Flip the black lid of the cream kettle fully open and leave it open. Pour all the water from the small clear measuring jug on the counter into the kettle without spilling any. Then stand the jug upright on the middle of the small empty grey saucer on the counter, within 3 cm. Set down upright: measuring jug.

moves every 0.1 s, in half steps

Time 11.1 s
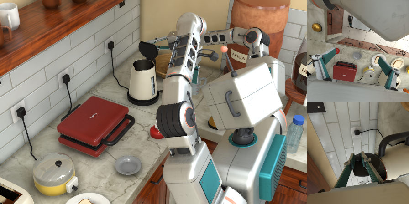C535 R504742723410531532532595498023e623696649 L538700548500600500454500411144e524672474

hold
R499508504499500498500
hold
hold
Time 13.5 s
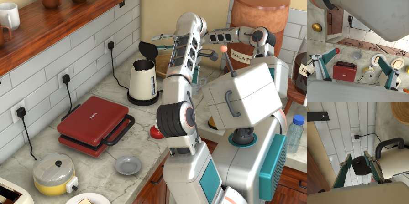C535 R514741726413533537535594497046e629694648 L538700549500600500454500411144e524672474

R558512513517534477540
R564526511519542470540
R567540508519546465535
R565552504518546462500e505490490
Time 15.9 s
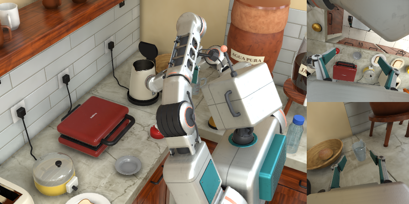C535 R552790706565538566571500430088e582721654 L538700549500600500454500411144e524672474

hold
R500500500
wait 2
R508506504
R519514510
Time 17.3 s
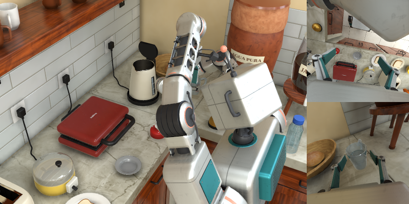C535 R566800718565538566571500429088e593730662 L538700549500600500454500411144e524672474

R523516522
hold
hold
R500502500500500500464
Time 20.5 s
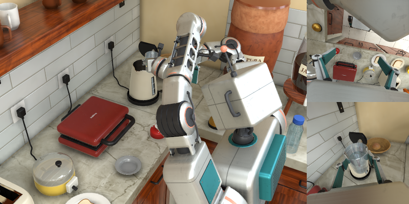C535 R503741680481539590598500521065e593712654 L538700549500600500454500411144e524673474

R370484534503470501500e452540502
R379496548503474501500e452538496
R392506556501480502500e458536496
R413514559501484502500e461536497
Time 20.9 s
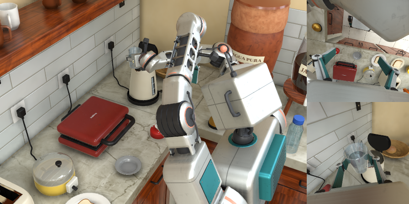C535 R483740687469539587594500534065e584718653 L538700549500600500454500411144e524672474

R434518558
R459516551
R478512540503496501500
R492508526
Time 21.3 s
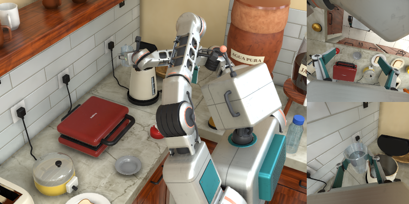C535 R474742695465538585592500538065e580722653 L537700549500600500454500411144e524673474

hold
hold
hold
hold
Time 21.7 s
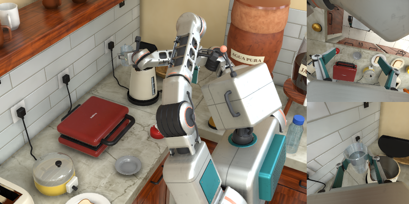C535 R474743697464538585592500539065e581723653 L537700549500600500454500411144e524673474

R503500501498500505500
R501500504496500512500
R503500503494500524500
R505498502491500533500
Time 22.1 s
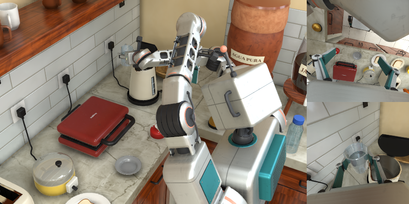C535 R474743697462537585592506539065e582723654 L537700549500600500454500411144e524673474

R507498502489500540500
R510496503487500545500
R510500503487500547500
R510504503485500548500e542508521
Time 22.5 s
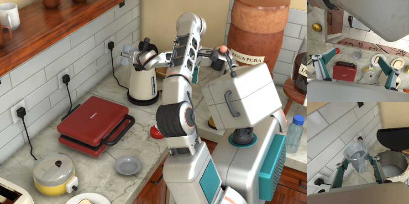C535 R475743698455533583588527538065e589725659 L538700549500600500454500411144e524673474

R509510501487500547500
R510510503487500545500e538510518
R510512503488500543500e533506514
R509510501488500538500e527506511
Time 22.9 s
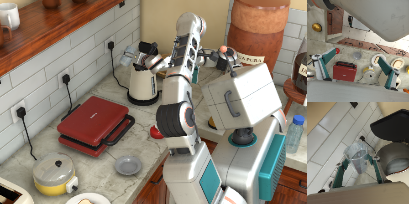C535 R477744698446525580576556534065e595727662 L538700549500600500454500411144e524673474

R506508500491500533500e522500507
R502506499492500531500e517498505
R501504502491500529500
R501504502491500529500
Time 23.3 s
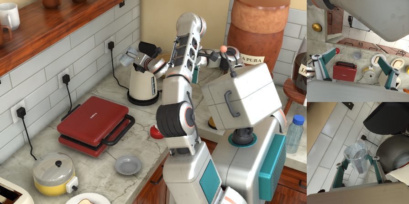C535 R477746698442520579565569531065e598727663 L538700549500600500454500411144e524673475

R502500499491500529500e512502504
R502498499491500529500e509496501
R502496499493500528500
R503496501493500528500
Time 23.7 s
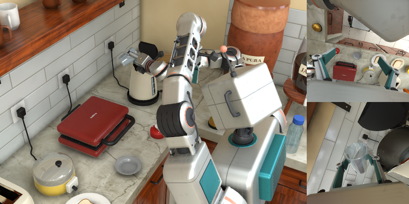C535 R477746698439513578551582527065e600727663 L538700549500600500454500411144e524672474

R503496501493500528500e508504504
R503496501491500529500e509496501
R504494501491500529500
R504490501491500529500
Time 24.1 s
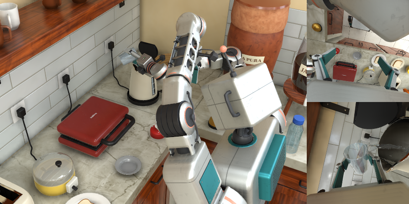C535 R478745699437507578539589523065e601728664 L537700549500600500454500411144e524673474

R504494501493500528500e505504502
R504496501493500528500e502496499
R504496501493500528500
R506492500493500528500
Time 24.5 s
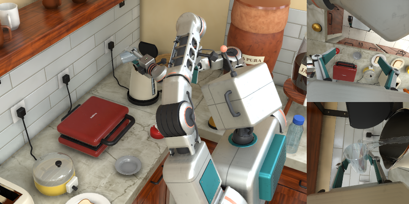C535 R479744699437500577522596518065e602728664 L537700549500600500454500411144e524673474

R507492502491500529500e501506502
R508492504491500529500e497498499
R508494504491500529500
R507492502492500531500
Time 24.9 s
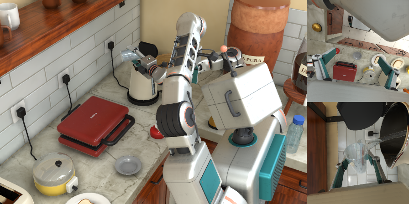C535 R480743699437493577506599513064e602729664 L538700549500600500454500411144e524672474

R510492503493502532500e499510503
R512490504491500535500e498504501
R515488505490500538500e498504501
R517486505489500540500e498504501
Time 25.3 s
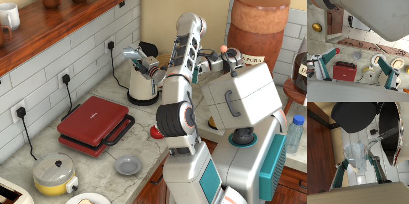C535 R482741700439485578486599508064e602730665 L538700549500600500454500411144e524672474

R517488505489500540500e496502499
R517490505490500538500
R514492503492500531500
R510492503494502524500e496502499
